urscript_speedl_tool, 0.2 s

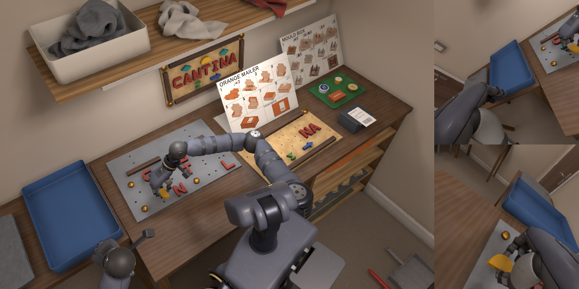R -259 1184 743, 0 100 0, -86 0 -52, 13, tips 15 27 124, 15 65 126, 6 44 68, -10 40 60, -21 39 54. L -325 994 384, 0 100 0, 74 0 -67, 96, tips 15 12 123, 21 -106 124, 4 -106 125, -13 -107 122, -28 -104 102. Base. Camera 1246, -2 76 65, 100 3 0

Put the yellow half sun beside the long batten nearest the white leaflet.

speedl(in_tool([-0.012, -0.214, -0.058, 0.00, -0.01, 0.49]), a=5) # right
rq_move(255) # right
set_thumb([0.000, 0.000, 0.000]) # right
set_index([0.000, 0.000, 0.000]) # right
set_middle([0.000, 0.000, -0.007]) # right
set_ring([0.000, 0.002, -0.008]) # right
set_little([-0.002, 0.005, -0.005]) # right
speedl(in_tool([-0.002, 0.000, 0.001, 0.00, 0.00, 0.00]), a=5) # left
rq_move(0) # left
set_thumb([0.000, 0.000, 0.000]) # left
set_index([0.000, 0.000, 0.000]) # left
set_middle([0.000, 0.000, 0.000]) # left
set_ring([0.000, 0.000, 0.000]) # left
set_little([0.000, 0.000, 0.000]) # left
set_base([0.000, 0.000, 0.00])
